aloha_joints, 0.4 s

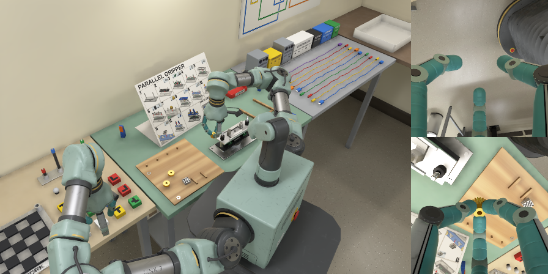R joints 99 64 -80 128 -119 125 120, 366 -288 168, 1 2 -100, 12 99 3, 10, tips 0 -13 146, 11 6 146, -11 7 146. L joints 140 61 -108 116 -105 131 -83, 353 321 299, 0 0 -100, 0 -100 0, 50, tips 0 33 147, 29 -16 147, -29 -17 146. Torso joints 282. Base. Camera -174 648 1130, 39 -63 -67, -84 -55 3
[2.443, 1.073, -1.879, 2.023, -1.832, 2.284, -1.444, 0.35, 0.000, 0.033, 0.147, 0.029, -0.016, 0.147, -0.029, -0.017, 0.146, 1.733, 1.109, -1.394, 2.241, -2.075, 2.174, 2.090, 0.07, 0.000, -0.013, 0.146, 0.011, 0.006, 0.146, -0.011, 0.007, 0.146, 0.282, 0.000, 0.000, 0.000]

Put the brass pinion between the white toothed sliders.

[2.441, 1.072, -1.880, 2.022, -1.833, 2.282, -1.444, 0.36, 0.000, 0.033, 0.147, 0.029, -0.016, 0.147, -0.029, -0.017, 0.146, 1.715, 1.452, -1.451, 2.133, -2.180, 2.184, 2.086, 0.00, 0.000, -0.004, 0.142, 0.001, 0.000, 0.141, -0.001, 0.001, 0.141, 0.282, 0.000, 0.000, 0.000]
